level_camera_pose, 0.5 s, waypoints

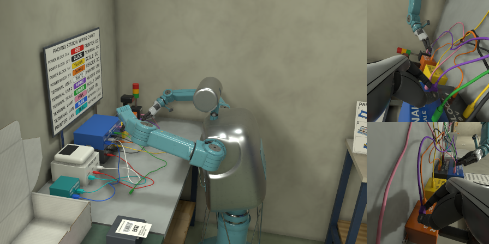R -216 926 2178, -74 66 12, -21 -6 -98, 5, tips 15 33 124, 15 60 126, 7 45 64. L -293 850 1853, -40 86 30, -31 18 -93, 4, tips 16 -33 124, 16 -60 126, 7 -45 63. Base. Camera 974, 2 40 92, 100 -4 0
R446731795426566512479494402005t500500500i500500500m500500500 L427713713460586530469518407004t500500500i500500500m500500500 B500500500

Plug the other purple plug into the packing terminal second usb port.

R445733795426566513479495402000t501508498i501493498m500500501 L427713713460586530469518407000t501494498i501505498m500501502
